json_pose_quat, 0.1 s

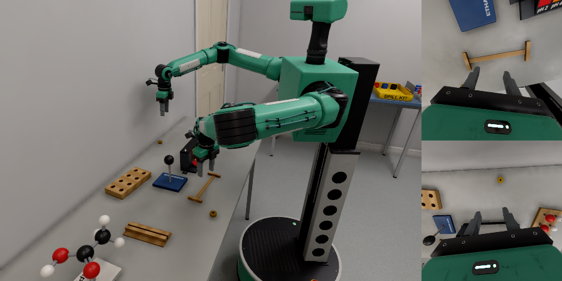R 718 -216 222, 5 -1 -100, -17 -99 1, 50. L 482 155 102, 1 0 -100, -68 -73 0, 55. Base. Camera 447 1095 722, 2 -89 -45, -100 -3 2
{"right": {"position": [0.718, -0.216, 0.222], "rotation": [0.005, 0.996, -0.085, 0.026], "gripper": 0.050}, "left": {"position": [0.482, 0.155, 0.102], "rotation": [0.001, -0.931, 0.365, -0.004], "gripper": 0.055}, "base": [0.000, 0.000, 0.000]}

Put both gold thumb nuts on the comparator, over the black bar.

{"right": {"position": [0.737, -0.238, 0.167], "rotation": [0.007, 0.994, -0.100, 0.034]}, "left": {"position": [0.470, 0.214, 0.089], "rotation": [0.000, -0.966, 0.260, -0.003]}}
